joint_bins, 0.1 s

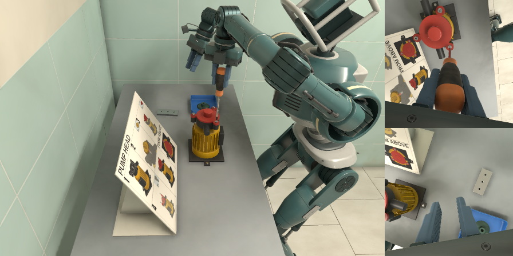R joints 107 78 -81 125 -84 87 29, 404 -288 278, 39 15 -91, 35 -94 -1, 24. L joints 125 10 -90 92 -58 97 -44, 361 -24 344, 5 5 -100, -79 61 -1, 29. Torso joints 323. Base. Camera 644 824 808, -18 -78 -59, -98 20 3

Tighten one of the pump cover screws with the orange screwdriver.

128 128 128 128 128 128 128 57 133 126 121 125 135 126 169 0 128 128 128 128
